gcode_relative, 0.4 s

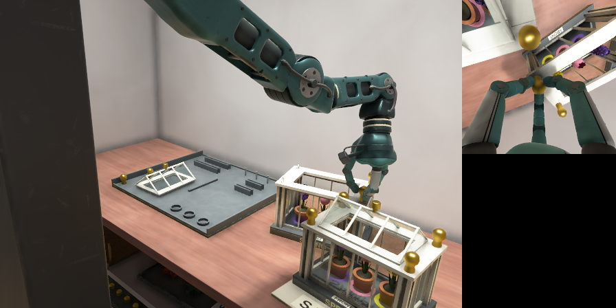R 590 -170 185, 18 13 -98, 78 58 22, 19, tips 0 -18 152, 15 9 152, -16 9 152. Base. Camera -274 -434 573, 74 58 -34, 62 -78 2

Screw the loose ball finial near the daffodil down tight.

G91 G1 X-1.0 Y-0.5 Z-0.2 A0.2 B0.1 C-48.7 S3.8
M100 (middle) 0.2 -1.1 -0.2
